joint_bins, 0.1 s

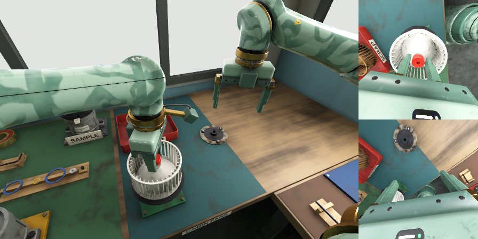R joints 111 75 -83 113 -129 134 -150, 415 -382 1074, 0 0 -100, -64 -77 0, 110. L joints 114 -9 -99 81 136 -97 -12, 414 -123 1002, 1 -1 -100, -78 62 -1, 37. Torso joints 294. Base. Camera 158 -43 1340, 67 -39 -63, -50 -86 0

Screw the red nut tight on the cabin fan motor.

128 128 128 128 128 128 128 255 134 128 121 129 132 138 163 87 128 128 128 128
